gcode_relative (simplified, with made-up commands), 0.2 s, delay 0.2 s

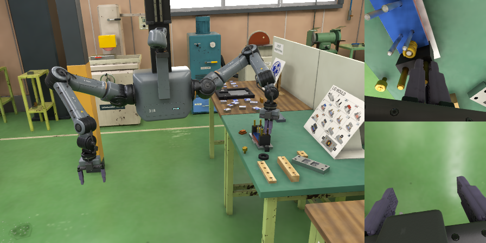R 363 -394 782, 0 0 -100, 0 -100 0, 94. L 280 530 913, 11 -7 -99, 57 82 0, 9. Base. Camera 1716 -106 1574, -93 11 -36, 14 99 -4

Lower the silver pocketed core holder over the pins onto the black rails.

T2 G91 G1 X0.1 Y0.1 Z6.0 A0.0 B0.0 C0.0 S20.1
